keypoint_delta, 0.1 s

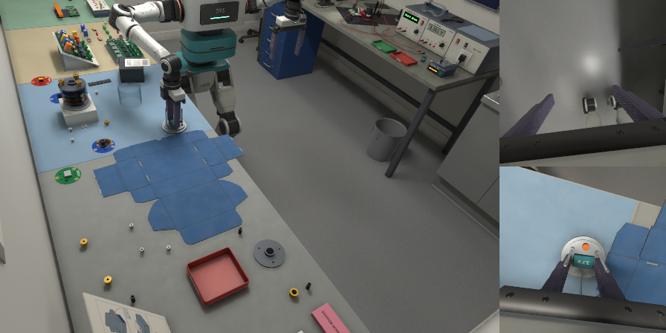R -214 918 1229, 0 100 0, 58 0 -81, 50. L 241 713 1529, 0 100 0, -86 0 -51, 128. Base. Camera 948, 8 68 73, 99 -11 0

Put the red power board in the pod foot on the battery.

R500482500 L500500500
